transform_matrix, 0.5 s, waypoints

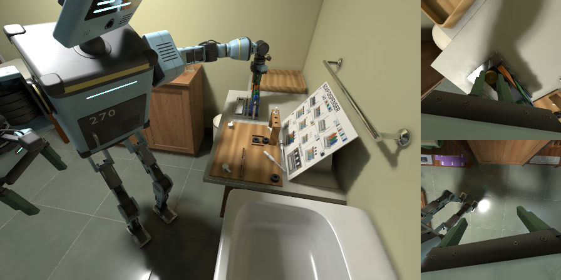R 363 -273 296, 10 12 -99, 75 -66 -1, 110. L 198 844 128, 0 1 -100, 93 -37 0, 25. Base. Camera 823 -210 657, -54 54 -64, 72 70 -1
right matrix: 0.650 0.753 0.100 0.363 0.743 -0.658 0.123 -0.273 0.158 -0.006 -0.987 0.296; gripper: 0.110
left matrix: 0.367 0.930 0.000 0.198 0.930 -0.367 0.009 0.844 0.009 -0.003 -1.000 0.128; gripper: 0.025
base: 0.000 0.000 0.000

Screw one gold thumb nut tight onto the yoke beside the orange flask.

right matrix: 0.650 0.753 0.100 0.363 0.743 -0.658 0.123 -0.273 0.159 -0.006 -0.987 0.296
left matrix: 0.079 0.997 -0.001 0.198 0.997 -0.079 0.009 0.843 0.009 -0.002 -1.000 0.128; gripper: 0.035
